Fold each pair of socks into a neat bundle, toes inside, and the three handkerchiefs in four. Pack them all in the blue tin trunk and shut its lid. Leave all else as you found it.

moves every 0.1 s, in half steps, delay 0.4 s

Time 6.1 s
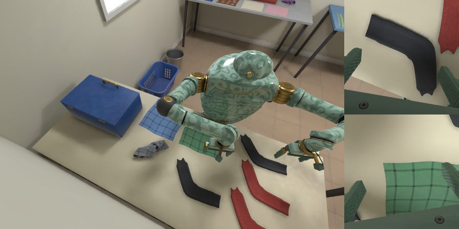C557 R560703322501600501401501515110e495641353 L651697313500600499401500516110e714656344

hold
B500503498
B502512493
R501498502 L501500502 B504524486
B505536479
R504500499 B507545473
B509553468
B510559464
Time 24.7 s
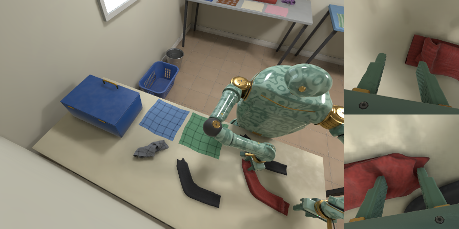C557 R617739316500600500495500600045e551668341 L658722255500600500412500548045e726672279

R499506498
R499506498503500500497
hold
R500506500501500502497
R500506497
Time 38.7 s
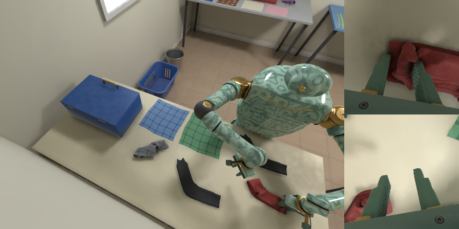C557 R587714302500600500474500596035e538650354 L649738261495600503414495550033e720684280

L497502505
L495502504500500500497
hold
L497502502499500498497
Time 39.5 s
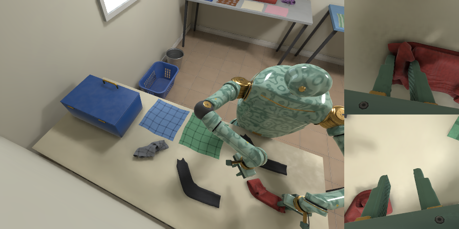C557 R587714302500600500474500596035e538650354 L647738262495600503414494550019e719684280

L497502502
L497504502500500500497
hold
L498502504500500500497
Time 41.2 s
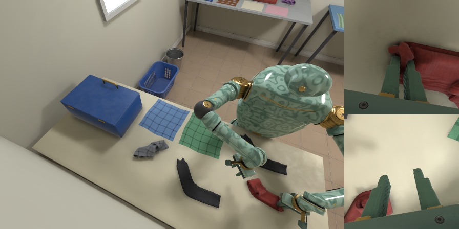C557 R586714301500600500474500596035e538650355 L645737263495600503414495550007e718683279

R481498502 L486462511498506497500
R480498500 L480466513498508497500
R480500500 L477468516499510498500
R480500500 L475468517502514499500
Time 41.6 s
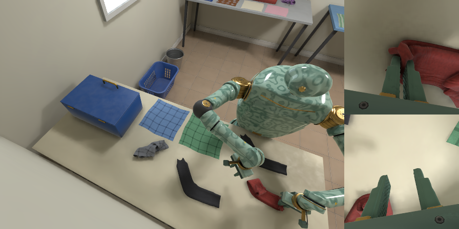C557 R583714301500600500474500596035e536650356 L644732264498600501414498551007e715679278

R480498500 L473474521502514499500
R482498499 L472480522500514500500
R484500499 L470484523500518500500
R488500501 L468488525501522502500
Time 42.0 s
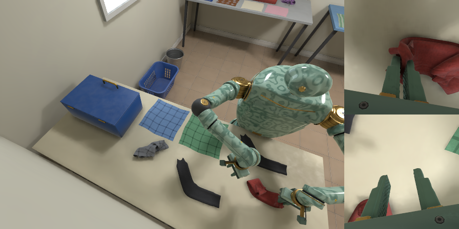C557 R578714301500600500474500596035e535650358 L640725267500600500417500556007e710674277

R490498500 L467492526501522502500
R490498500 L468494527498522501500
R491498502 L469496529498522501500
R493500501 L472502529500522500500
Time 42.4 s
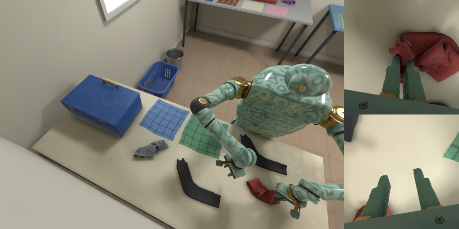C557 R575714301500600500474500596035e534650360 L635721271501600500424500565006e706672277

R493500501 L473510531500522500500e471518505
R492500499 L476516531500520500500e474524505
R492498499 L478520530501520502500
R494498499 L481524528501520502500
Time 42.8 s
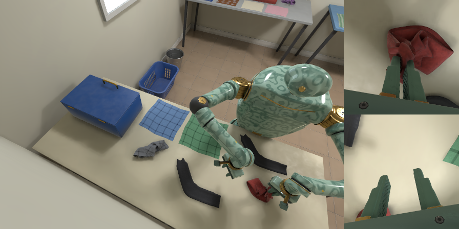C557 R573714301500600500474500596035e533650361 L628720276500600500435500576006e699672277

R496498501 L484526522500514500500
L488526520500510500500
R497500502 L489524519500508500500
R497500502 L492526516498506501500
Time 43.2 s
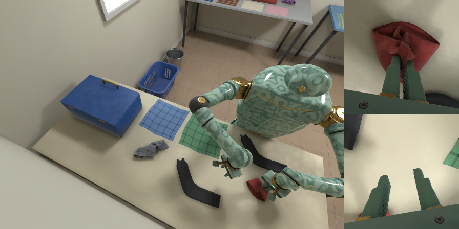C557 R571714301500600500474500596035e533650361 L622724283500600500449500586006e693678278

L496522511498504501500
L499514506500504500500
L500506503
hold
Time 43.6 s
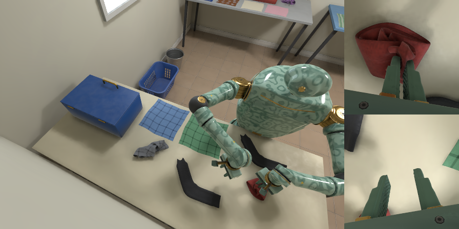C557 R570714301500600500474500596035e532650362 L619730287500600500456500590006e690682280

hold
L501500502
hold
hold
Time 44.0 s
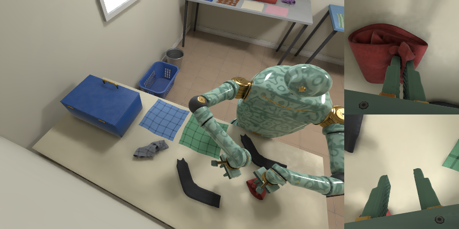C557 R570714301500600500474500596035e532650362 L619733288500600500458500591006e690683280

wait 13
L498498507500500500516
L494498515
L492498519
L492496519
L490496520
L490496523
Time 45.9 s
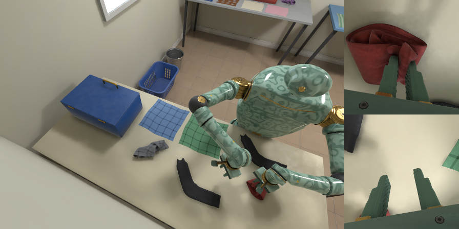C557 R570714301500600500474500596035e532650362 L619733288500600500457500590022e690683280

L488496524
L488494524
L490492526
L491488525
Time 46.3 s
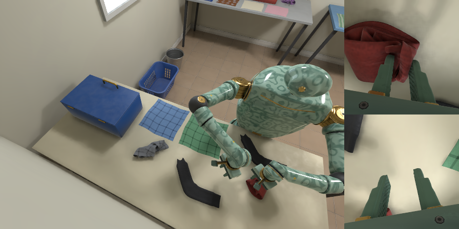C557 R570714301500600500474500596035e532650362 L616732293500600500457500590022e687682281

L494480518
L494470512
L497458505500498500500e493474498
L501450502500492500500e498466497
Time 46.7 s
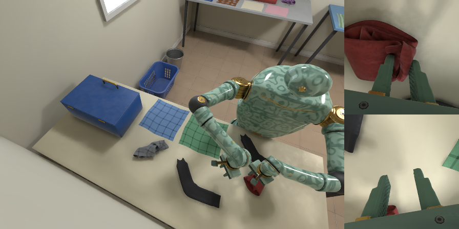C557 R570714301500600500474500596035e532650362 L614731297500600500457500590022e684681281

L506444495500482500500e505456494
L511444489500474500500
L516442482500470500500
L521444478500470500500
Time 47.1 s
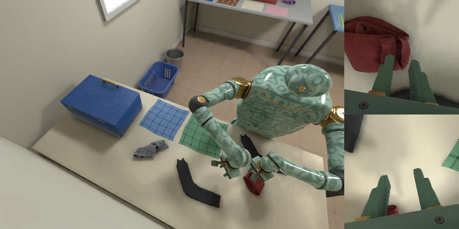C557 R570714301500600500474500596035e532650362 L613724300500600500456500590022e682675281

L516464485500482500500
hold
hold
hold
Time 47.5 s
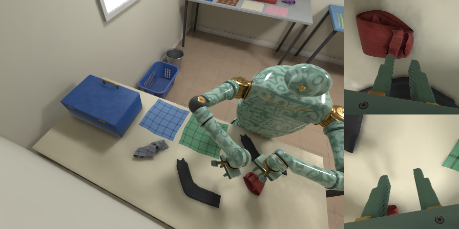C557 R570714301500600500474500596035e532650362 L616712297500600500440500580022e686664279

L501498502 B499500500
B491501500
B477502500
L502496506500498500500 B462504499
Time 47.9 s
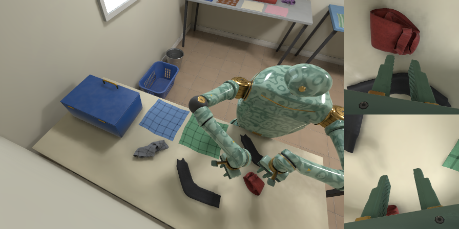C557 R570714301500600500474500596035e532650362 L617709296500600500436500577022e687662279

B450505498
B444506498
B445505499
B451505499
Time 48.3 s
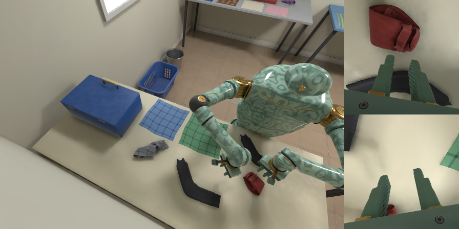C557 R573715306500600501474499596035e537650369 L620710300500600500436500577022e691662286

B462504499
B478502499
hold
hold
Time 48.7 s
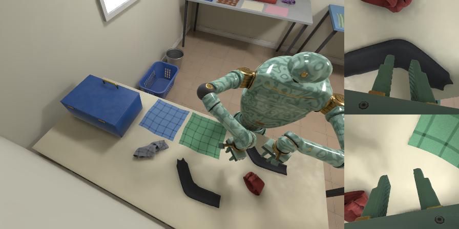C557 R583714324500600500474500597035e545650385 L630709319500600500436500577022e699662301

hold
hold
hold
hold
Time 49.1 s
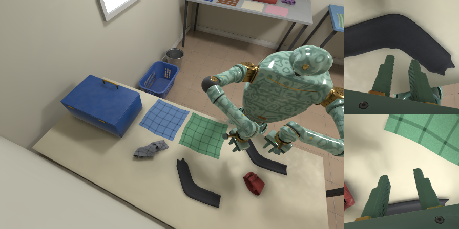C557 R588714334500600500474500597035e551650395 L635709329500600500436500577022e704662311

hold
R522500516500500500503 L518504491500494500514
R545504531 L536510482500488500500
R566510545500502500500 L555518473500480500500
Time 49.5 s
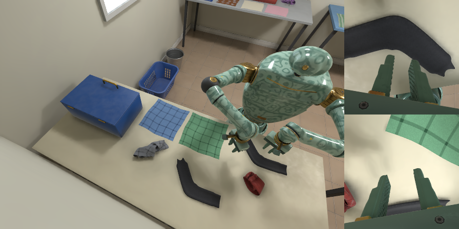C557 R588714333500600500474500597035e551650395 L635709328500600500436500577022e704662310

R577514554 L563524466500476500500
R579518555500502500500 L564528465500474500500
R572522550 L559530469500474500500e564522498
R564524544499502498500 L553532471499474498500e556524500
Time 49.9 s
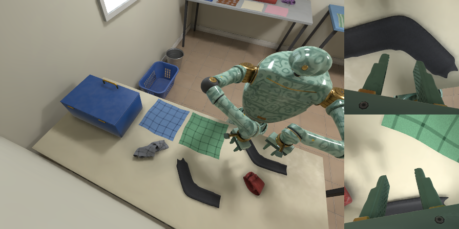C557 R592715336500600500474500597038e551650394 L638710326500600500433500574036e708663309

R558524538 L549532475499474498500
R551528533502502499500 L541534478500478500500
R545530528 L536536482500482500500
R539536528 L535538483500486500500
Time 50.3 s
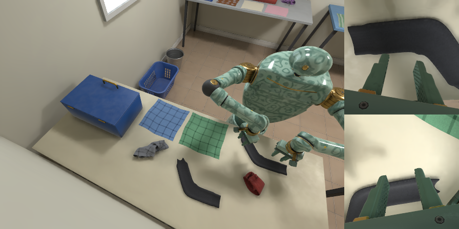C557 R610719348499600500476500597038e553653390 L652717318499600500419499559036e725667308

R533538523 L530540484500488500500
R525540516 L521540488499490498500
R516536510 L512536493499492498500
R506532505 L506532498500496500500
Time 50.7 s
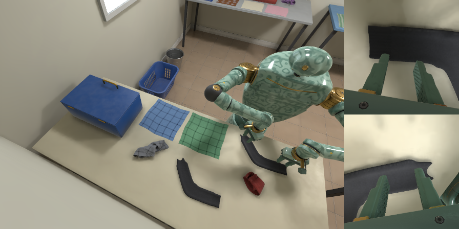C557 R620726354500600500477500597038e557658385 L661725313500600500411500545036e734672309

R501528502 L503528500
R500526500 L501526502
R501524502 L498522501
R501516502 L498518501
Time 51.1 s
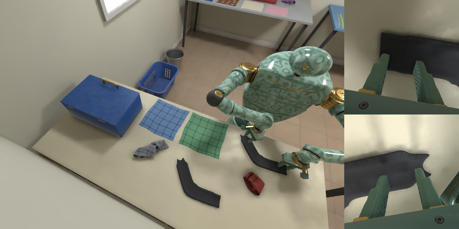C557 R625733357500600501477499597038e559662383 L665732311500600500408500540036e737675309

R500510500500500500497 L500510500
hold
R498506501500500500500 L500506500
hold
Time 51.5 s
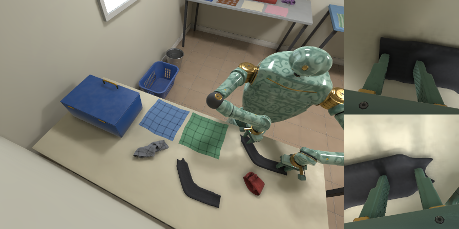C557 R625739357500600501477500597038e559666382 L665738311500600500408500539036e737679310

hold
hold
hold
R500506500500500500497 L498504501500500500497
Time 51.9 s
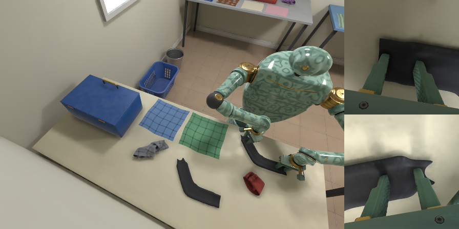C557 R625739357500600500477500597035e559666382 L665739311500600500408500539036e737679310

R500506497
R500506497500500500497 L497506502
R500506497 L497504502501500502497
R500506497501500502497 L497504502
L497506502502500499497
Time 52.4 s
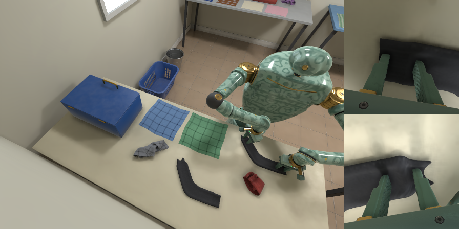C557 R625739357500600500477500597032e559666382 L665739311500600499408500539034e736679310

R499506496500500500497
R499506496 L497504502501500502497
R499506496500500500497 L497504502
L497506502500500500497
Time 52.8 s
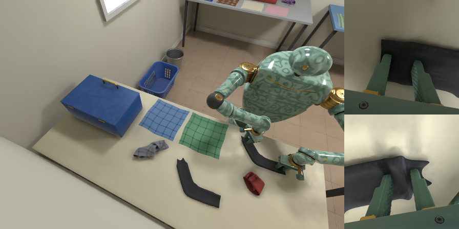C557 R625739357500600500477500597027e560666381 L664739311500600500408500539028e736679310

R500506497500500500497 L497506502
R499506496 L497504502500500500497
R499506496500500500497 L497504502
L497506502501500502497
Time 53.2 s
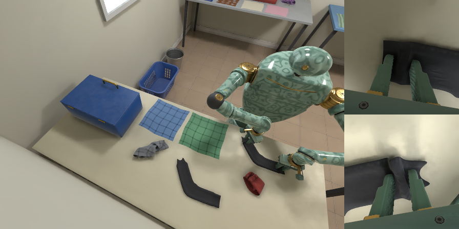C557 R626739356500600500477500597021e560666381 L664739311500600499408500539022e735679310

R500506497500500500497 L495504504
L497504502502500499497
R499506496501500502497 L497506502
R499506496 L497504502501500502497
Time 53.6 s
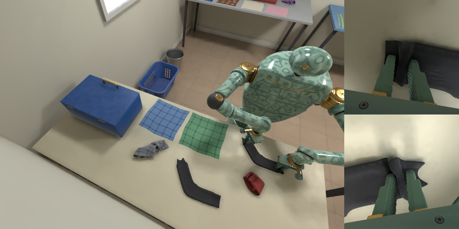C557 R626739355500600500477500597015e560666381 L663739312500600499408500539017e735679310

R499506496500500500497 L497504502
L497506502500500500497
R500506497500502500497
L497504502502500499497
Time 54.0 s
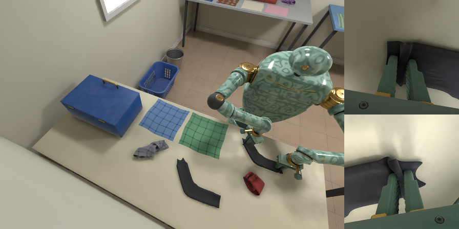C557 R626739355500600500477500597009e561666381 L662739312500600500408501539011e734679310

R500506497
hold
hold
R499506498500500500508
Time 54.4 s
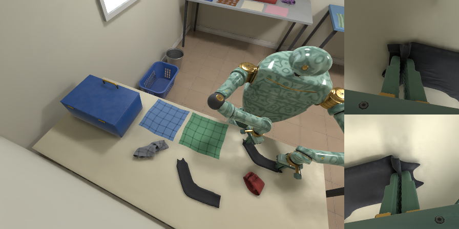C557 R626739354500600500477500597003e561666381 L662739312500600499408500539004e734679310

R499506498500500500504 L500504500501500502504
R500502500 L500502500
R498496501 L500496500
R497484500 L500484500
R496470498 L499470498
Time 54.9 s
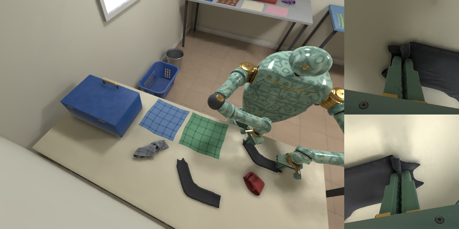C557 R626739354500600500477500597004e561666380 L662739312500600500408500539003e733679310

R494454492 L494454495
R489442489 L487442487
R484436482 L484436482e481464495
R481434479 L481434479e479464496
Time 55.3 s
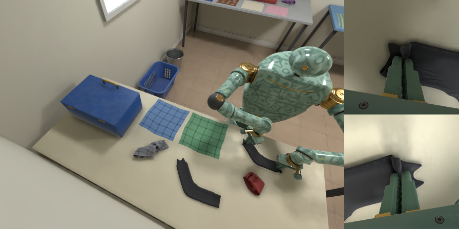C557 R626738354500600500478500597003e561665381 L662737312500600500408500539003e733679309

R482438476 L480438475e476464496
R481444472 L481442472e476466496
R480448465 L479448466
R478448456 L478448459
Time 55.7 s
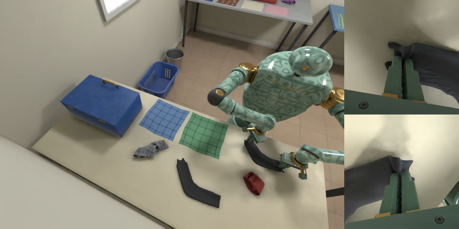C557 R623725351500600500478500597003e559656383 L659724309500600501408500539003e730670308

R478450449 L476450453
R478454449500500500500 L479454450
R481464456 L482466458
R487476467 L487476470
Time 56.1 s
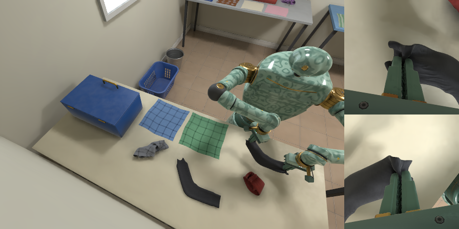C557 R619715345500600500478500597003e559650384 L655714303500600501408500539003e727665308

R492488483 L493488485
hold
L500500500
R501500502
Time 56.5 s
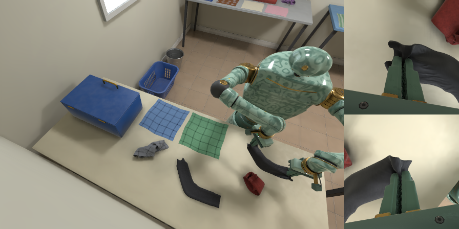C557 R614705334500600500477500597003e561645384 L650705294500600501408500539003e720659308

hold
hold
B501499500
L501498502 B502495500
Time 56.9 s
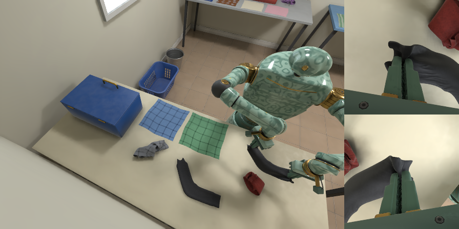C557 R613704332500600500477500597003e562644383 L649703292500600500408500539003e719658308

B505489500
B508483500
B510477500
B512473501
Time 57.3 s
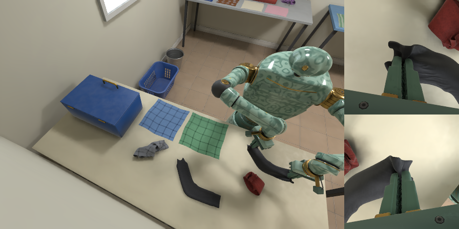C557 R613704332500600500477500597003e561644383 L649703291500600500408500539003e718658308

B514469501
B516465500
B517461500
B518458501
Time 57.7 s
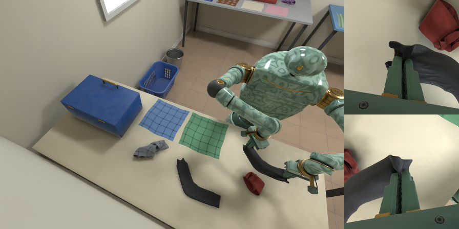C557 R606704332500600500478500597003e555644383 L642703292500600500408500539003e711658308

B519456501
B521454500
B521453500
B521453501
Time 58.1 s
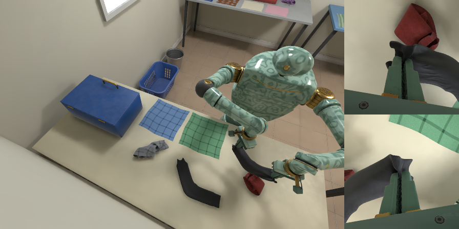C557 R590704332500600500477500597003e539644383 L626703292500600500408500539003e696658308

B520454501
B520456501
B519458500
B518460500
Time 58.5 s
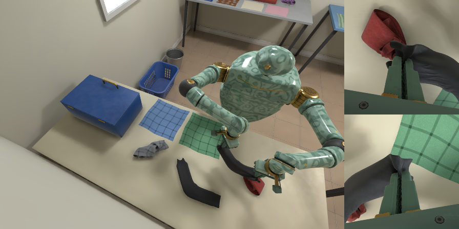C557 R566704333500600500477500597003e512644384 L603703292500600500408500539003e669658309

B516463500
B515466501
B513471500
B511476500
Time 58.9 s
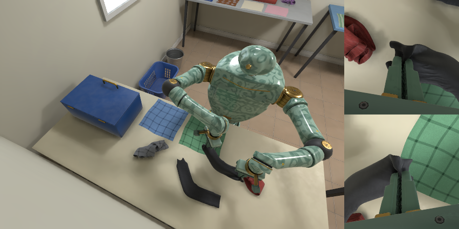C557 R549704333500600500477500597003e497644384 L585703293500600500408500539003e654658309

B508481500
B506487501
B503492500
hold
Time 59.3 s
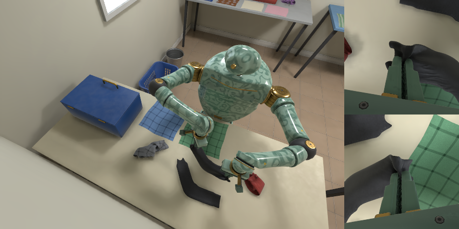C557 R532704333500600500477500597003e479644384 L568703293500600500408500539003e636658310

hold
hold
hold
hold
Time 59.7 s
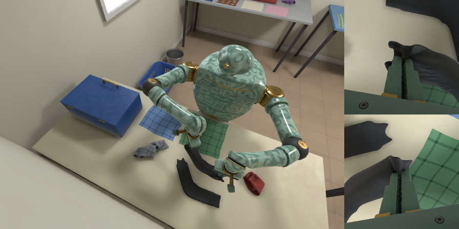C557 R526704333500600500477500597003e475644384 L563703293500600500408500539003e632658310

hold
hold
hold
R494500489 L494500489
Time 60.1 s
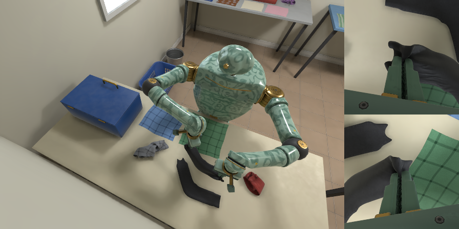C557 R526704334500600500477500597003e475644384 L563703293500600500408500539003e632658310

R488500474 L489500476
R482502461 L480502462
R478504456 L477504454
R477506454500498500500 L477508454498498501500
R480508455 L478510456
R480512458 L480512458
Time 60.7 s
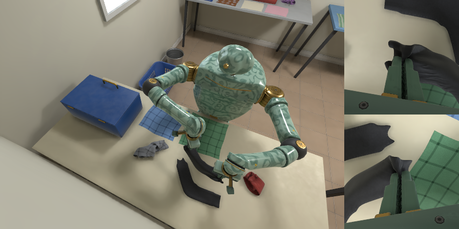C557 R525704331500600500477500597003e476644383 L562703291500600501408500539003e630659310

R482514461 L479514460
R482518464 L482518464
R484524467 L484524467497498500500
R484532470 L485534468
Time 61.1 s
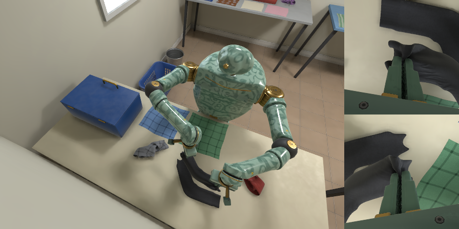C557 R520706320500600501476499597003e480646379 L556705280500600501407499538003e619661312

R486538473 L486540473
R490534480 L490536480
R495526487 L492524486
R498512494 L498512494
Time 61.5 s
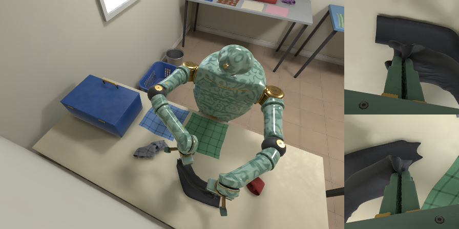C557 R516711312500600501476499597003e483649376 L552710272500600501407500537003e609663315

hold
hold
hold
hold
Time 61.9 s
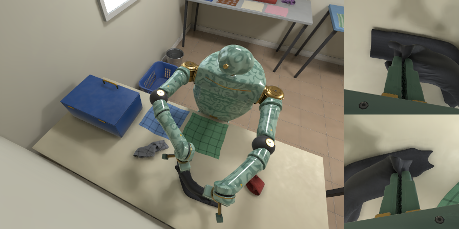C557 R514717309500600501476500597003e485653374 L550716268500600500407500537003e604665317

hold
L500498500
R501504502 L500502500
R500512500 L500510503
R501522502 L502520503
R504528502 L504528502
